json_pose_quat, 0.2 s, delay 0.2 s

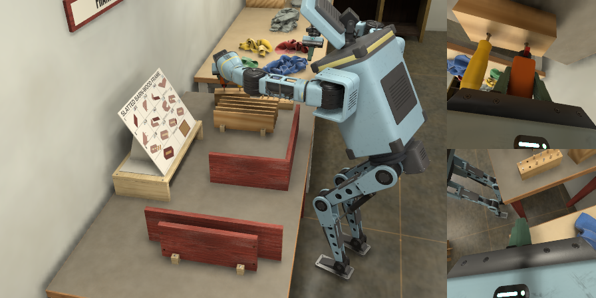R 488 -349 176, -19 61 -77, 96 29 0, 0. L 762 70 151, 39 -52 -76, 81 59 1, 42. Base. Camera -610 1749 1117, 53 -64 -55, -78 -62 -3
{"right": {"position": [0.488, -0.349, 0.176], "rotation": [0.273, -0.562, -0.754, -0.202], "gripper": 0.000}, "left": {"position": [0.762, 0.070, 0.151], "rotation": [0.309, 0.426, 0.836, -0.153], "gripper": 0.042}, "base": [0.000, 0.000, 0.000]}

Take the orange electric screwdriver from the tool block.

{"left": {"position": [0.762, 0.070, 0.165], "gripper": 0.032}}
